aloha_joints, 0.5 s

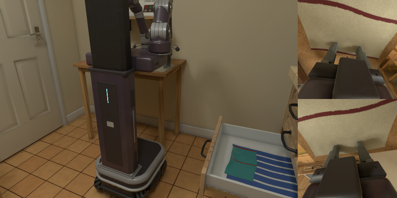R joints -15 40 14 104 0 23 -75, 434 -89 800, -1 0 -100, 100 0 -1, 60. L joints -14 37 19 101 -1 23 -76, 436 96 800, 0 0 -100, -100 1 0, 61. Torso joints 649. Base. Camera -1015 -653 1167, 83 41 -38, 44 -90 -2
[-0.245, 0.648, 0.324, 1.764, -0.015, 0.402, -1.323, 0.65, -0.261, 0.689, 0.250, 1.807, 0.000, 0.399, -1.315, 0.64, 0.649, 0.000, 0.000, 0.000]

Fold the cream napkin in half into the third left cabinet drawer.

[-0.245, 0.655, 0.329, 1.762, -0.015, 0.392, -1.323, 0.65, -0.261, 0.694, 0.254, 1.806, 0.001, 0.388, -1.314, 0.64, 0.649, 0.000, 0.000, 0.000]
